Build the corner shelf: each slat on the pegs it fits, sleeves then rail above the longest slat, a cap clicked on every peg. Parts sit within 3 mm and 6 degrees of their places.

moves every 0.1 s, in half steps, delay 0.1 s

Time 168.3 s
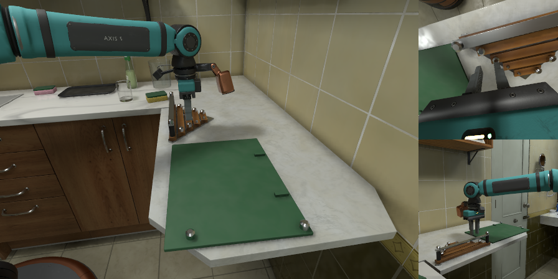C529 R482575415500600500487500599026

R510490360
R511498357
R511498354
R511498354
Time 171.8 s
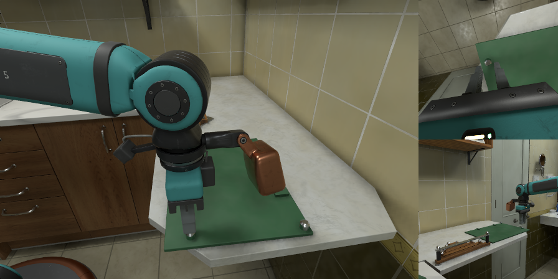C529 R490582316500600500487500599026

R497534500
R497526500
hold
hold
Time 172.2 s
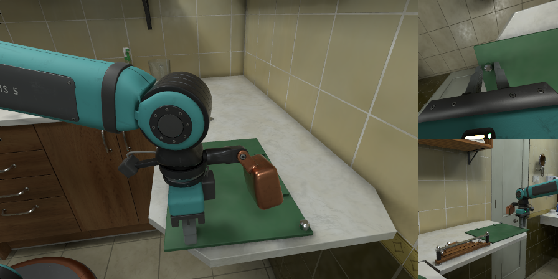C529 R490588316500600500487500599026

hold
hold
R496498501499500498474
hold
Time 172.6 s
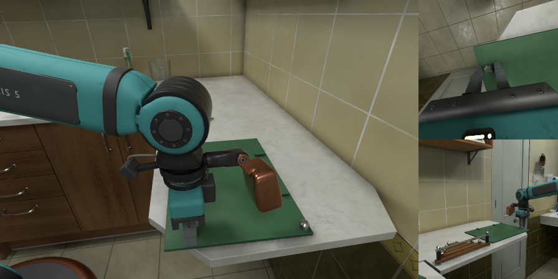C529 R490588316500600500487500599016

hold
R498498501
R498494501
R500474503
R497450510
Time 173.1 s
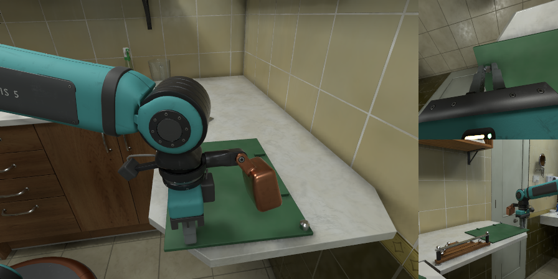C529 R490588316500600500487500599016

R497434540
R495434574
R495454606
R493474625
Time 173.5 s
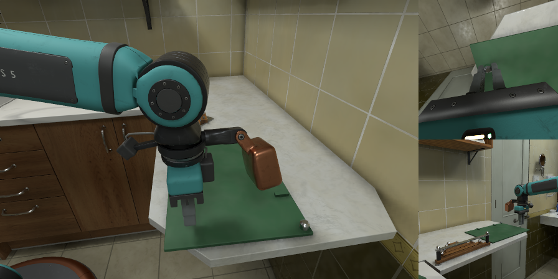C529 R490579323501600499487501599016

R494490632
R493496635
R493498638
R493498638
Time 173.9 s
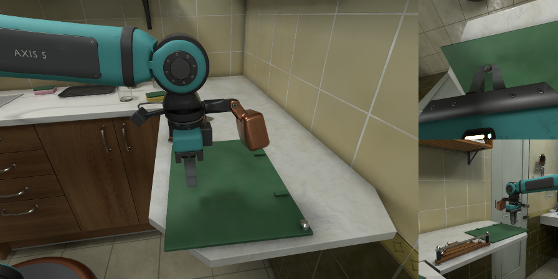C529 R489577344500600499487501599016

R493498638
R495498636
R495498636
R495498636
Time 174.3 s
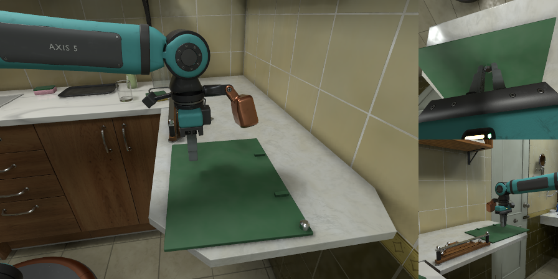C529 R488577370501600499487501599016

R493498638
R493498638
R493498638
R495498636
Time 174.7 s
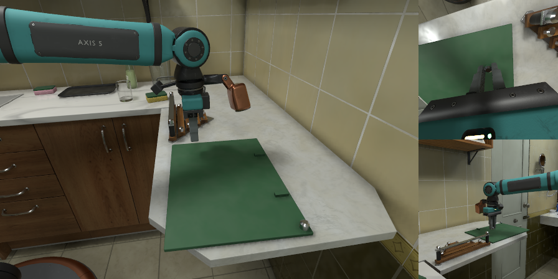C529 R488577390501600499487501599016

R495498636503500500500
R493500635
R493498635
R494500632
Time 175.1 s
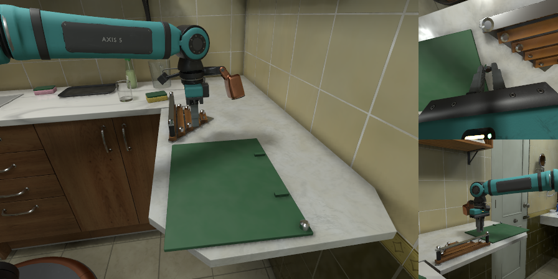C529 R487577412500600499487501599016

R495498616
R495498594
R498498557
R499498528
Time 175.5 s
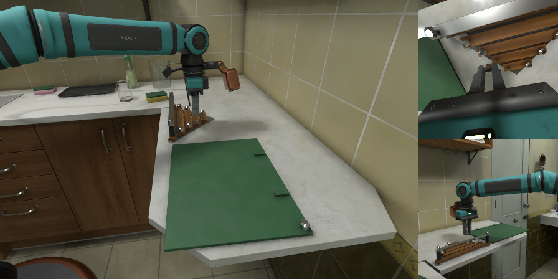C529 R487577431500600500487500599016

hold
hold
hold
hold
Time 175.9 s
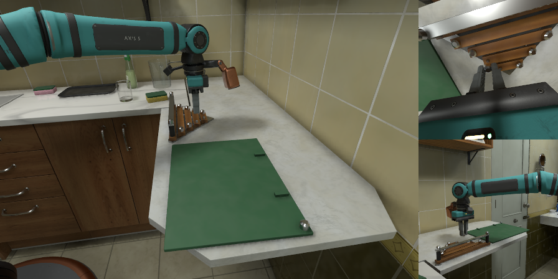C529 R487577433500600500487500599016

hold
hold
R499498496
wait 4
R499520498
R497542500
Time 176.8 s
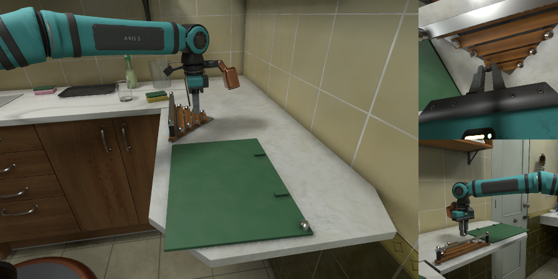C529 R487577433500600500487500599016

R497548500
R497540500
R499530498
R499524498
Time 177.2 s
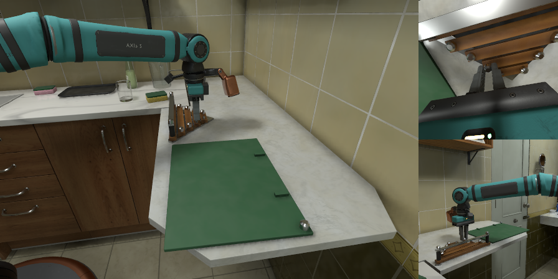C529 R487584433500600500487500599016

R499518498
R499510498
R499502498
R499494498
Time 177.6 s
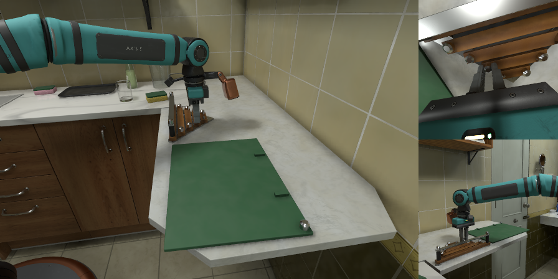C529 R487586433501600500487500599016

hold
hold
hold
R499492498500500500510
hold
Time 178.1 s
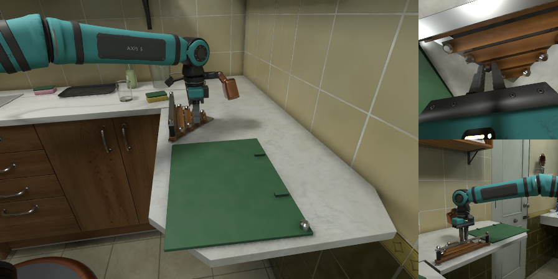C529 R487586433500600500487500599016

hold
R499498498
R499494498
R499474498
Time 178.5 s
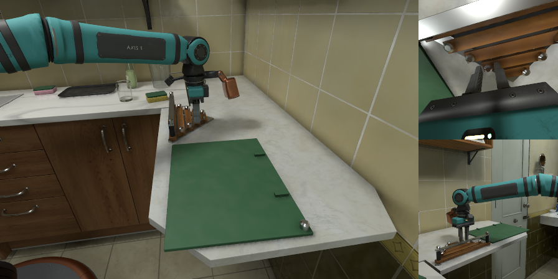C529 R487585433500600500487500599026

R501450494
R513436470
R527436440
R543454408
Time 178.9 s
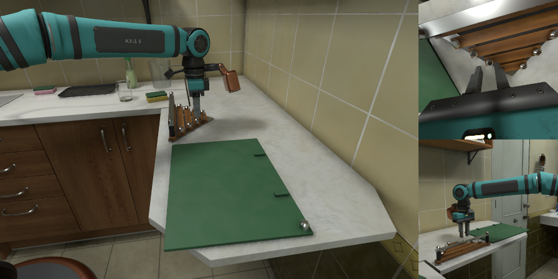C529 R489577429500600500487500599026

R552474389
R557490380
R558496377
R559498376
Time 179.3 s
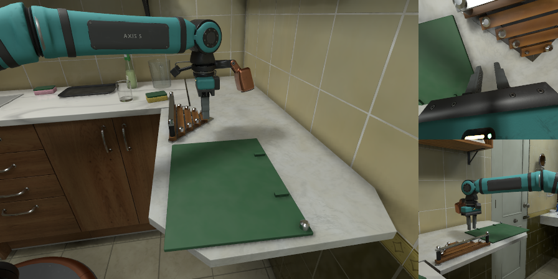C529 R498574411500600500487500599026

R559498376
R559498376
R559496376
R559496376
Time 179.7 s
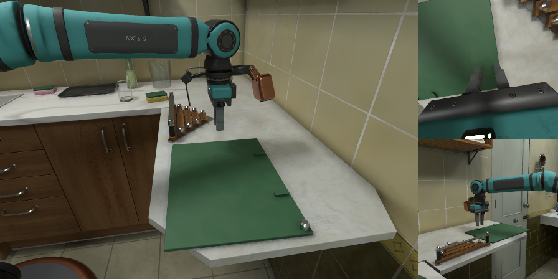C529 R508574390500600501487499599026

R559496376
R559498376
R558498377
R558500377
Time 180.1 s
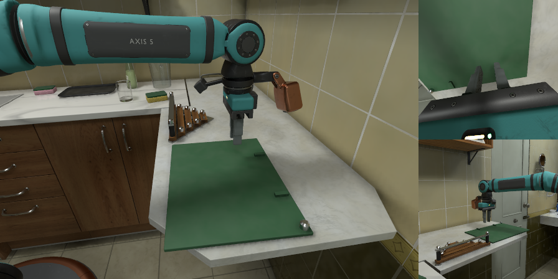C529 R518574370500600501487499599026

R558498377
R558498377
R558498377
R558498377
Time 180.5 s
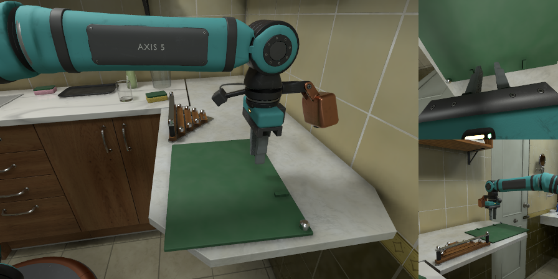C529 R528574349500600501487499599026

R558498377
R558500377
R554508382
R544522405
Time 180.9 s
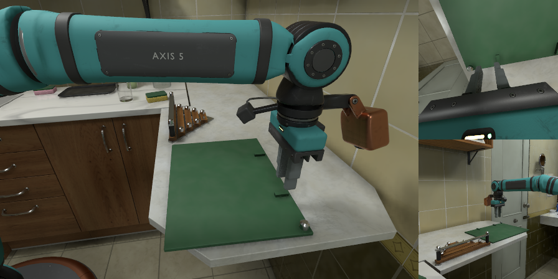C529 R538574329500600501487499599026

R531532432
R516528461
hold
hold
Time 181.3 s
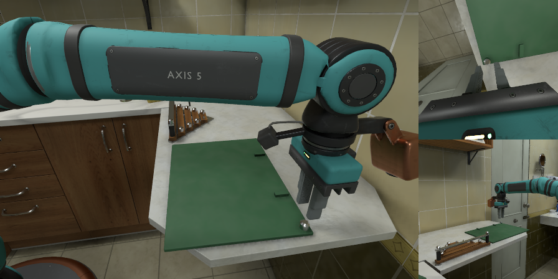C529 R542579319500600500487500599026

hold
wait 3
R498496504
hold
hold
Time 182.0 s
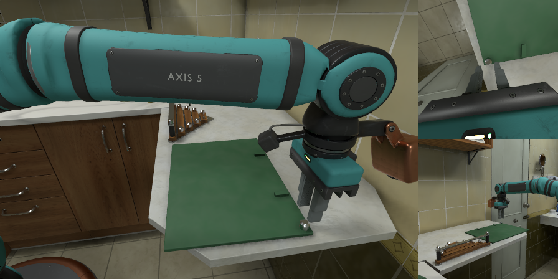C529 R542579320500600500487500599026

hold
hold
R496510501
R496524501
R497538500
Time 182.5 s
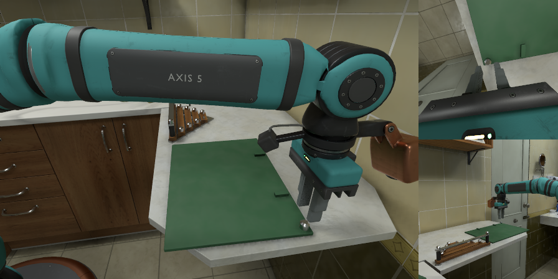C529 R542581320500600500487500599026

R497540500
R497534500
R497524500
hold
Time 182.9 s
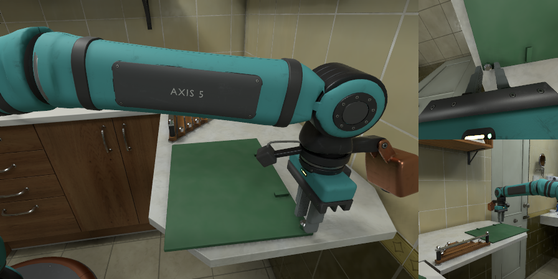C529 R542587320500600500487500599026

hold
R498500501
hold
hold
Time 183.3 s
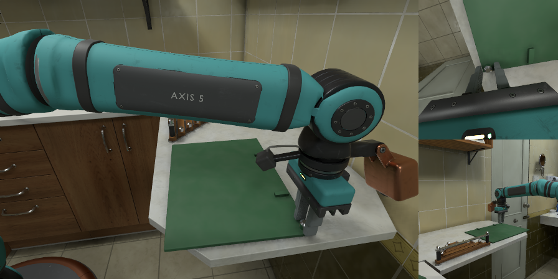C529 R542588320500600500487500599026

R496496501500500500474
R496496501
hold
hold
R498484501
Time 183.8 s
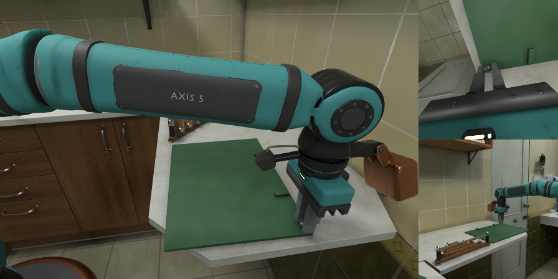C529 R542588320500600500487500599016

R498460504
R490440523
R474432555
R460442587
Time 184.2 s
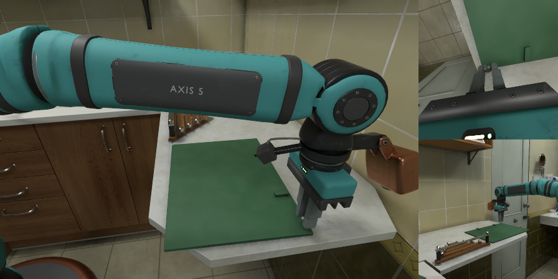C529 R542582321500600500487500599016

R453462610
R448482621
R446492625
R446496628
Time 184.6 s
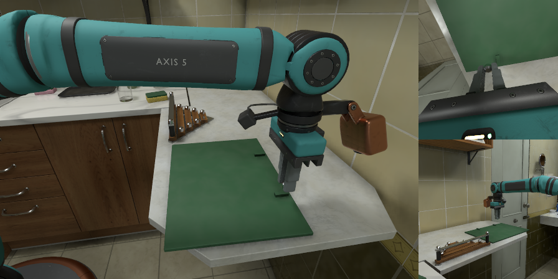C529 R534577339500600499487501599016

R444496629
R444496629
R444498629
R446498628
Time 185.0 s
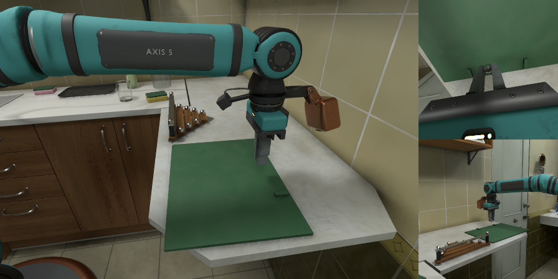C529 R526577361500600499487501599016

R445496626
R443498628
R444498629
R444498629
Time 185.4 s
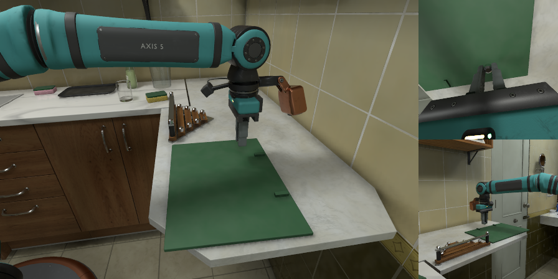C529 R516577384500600499487501599016

R446496628
R445496626
R446496628
R446498628
